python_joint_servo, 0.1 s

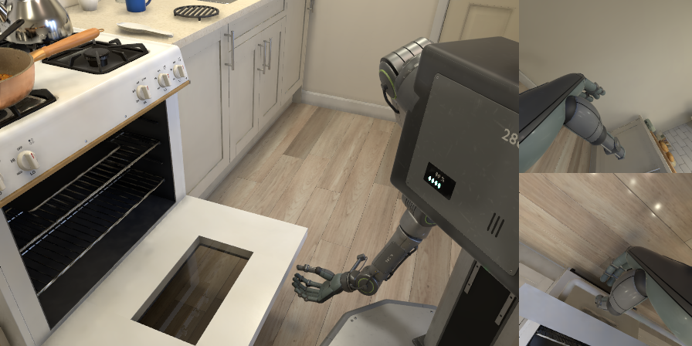R joints -29 3 51 -129 -39 -17, 132 -486 244, 70 -70 10, 7 -7 -99, 30, tips 18 31 148, 25 79 149, 5 79 149, -15 81 144, -33 83 130. L joints 4 50 121 -10 -46 151, 661 507 894, 93 -37 3, -38 -93 4, 114, tips 18 13 147, 25 -124 148, 5 -124 149, -15 -125 145, -33 -123 122. Torso joints 518. Camera 663 385 1340, -32 -76 -56, -93 37 3
right.servo_j([-0.502, 0.050, 0.886, -2.258, -0.678, -0.301])
right.gripper.move(0.030)
right.move_thumb(0.018, 0.031, 0.148)
right.move_index(0.025, 0.079, 0.149)
right.move_middle(0.005, 0.079, 0.149)
right.move_ring(-0.015, 0.081, 0.144)
right.move_little(-0.033, 0.083, 0.130)
left.servo_j([0.070, 0.880, 2.108, -0.181, -0.804, 2.634])
left.gripper.move(0.114)
left.move_thumb(0.018, 0.013, 0.147)
left.move_index(0.025, -0.124, 0.148)
left.move_middle(0.005, -0.124, 0.149)
left.move_ring(-0.015, -0.125, 0.145)
left.move_little(-0.033, -0.123, 0.122)
torso.move(0.518)

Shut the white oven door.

right.servo_j([-0.413, 0.080, 0.760, -2.260, -0.724, -0.246])
right.move_thumb(0.019, 0.031, 0.148)
right.move_index(0.026, 0.080, 0.149)
right.move_middle(0.005, 0.080, 0.149)
right.move_ring(-0.015, 0.082, 0.144)
left.servo_j([0.069, 0.880, 2.107, -0.183, -0.803, 2.636])
